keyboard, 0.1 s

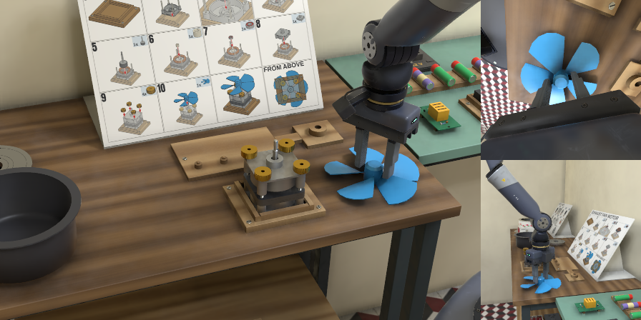R 230 742 1085, 0 100 1, -79 0 61, 41. Base. Camera 772, 1 56 83, 100 -1 0

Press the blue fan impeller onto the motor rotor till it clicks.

> x39
